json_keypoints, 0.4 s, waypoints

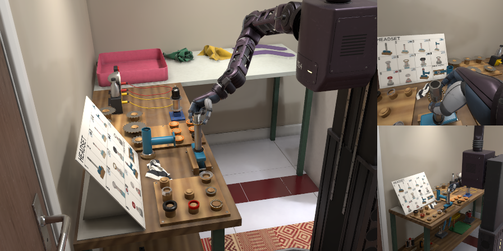R 384 -225 974, 34 58 -74, 86 -51 0, 22, tips 13 15 104, 13 62 105, 5 37 58, -8 35 51, -18 34 46. Base. Camera 611 913 1557, -15 -88 -46, -98 19 -4
{"arm": {"points": [342.5, -293.9, 1062.8, 365.5, -214.1, 973.7, 401.7, -235.4, 973.9], "thumb": [13.1, 14.6, 104.4], "index": [12.7, 61.9, 105.0], "middle": [5.1, 36.5, 57.7], "ring": [-8.5, 34.9, 50.8], "little": [-18.0, 34.0, 45.8]}, "base": [0.0, 0.0, 0.000]}

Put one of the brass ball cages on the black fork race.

{"arm": {"points": [341.8, -293.2, 996.4, 371.2, -217.3, 907.2, 394.8, -231.3, 907.3], "thumb": [13.0, 18.6, 104.0], "index": [13.7, 57.0, 104.5], "middle": [5.1, 36.5, 58.1], "ring": [-8.6, 34.9, 50.7], "little": [-17.7, 34.1, 45.7]}, "base": [0.2, -0.7, 0.001]}
